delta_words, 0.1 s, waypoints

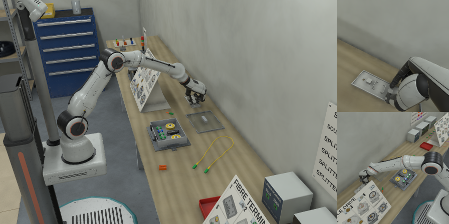R 131 928 1807, -6 98 21, 97 1 24, 7, tips 21 46 177, 22 87 178, 9 62 106, -14 57 94, -30 55 84. Base. Camera 952, -2 48 88, 100 4 0

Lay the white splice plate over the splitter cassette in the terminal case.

R down 1 close 2t500502500i500498500m500499500r500500500l500500500 B500500500
